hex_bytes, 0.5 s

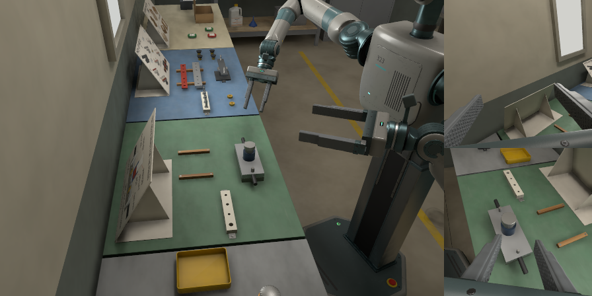R 135 766 1273, -26 72 -64, -92 0 38, 58. L 215 466 709, -91 7 41, 41 5 91, 128. Base. Camera 1829, 0 61 79, 100 0 0

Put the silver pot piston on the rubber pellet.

done
